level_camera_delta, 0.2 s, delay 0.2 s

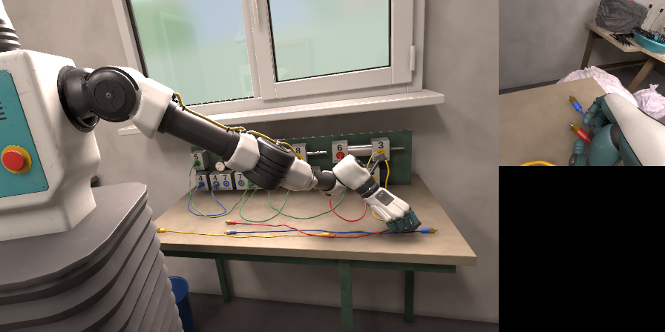R 377 471 739, 34 92 18, 45 0 -89, 15, tips 17 26 107, 17 68 108, 7 44 74, -10 40 66, -21 39 59. Base. Camera 478, -4 29 96, 99 14 0

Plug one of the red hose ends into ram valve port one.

R500512500500500500500t500500500i500500500m500500500r500499500l500500500 B500500500
